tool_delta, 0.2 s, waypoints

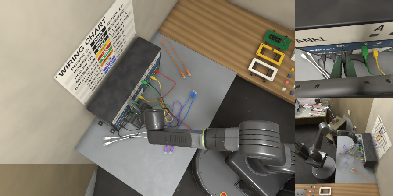R -83 985 232, -46 84 29, 52 0 85, 9. Base. Camera 1878, -1 95 30, 100 1 0

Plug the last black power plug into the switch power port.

R506500504500500500496
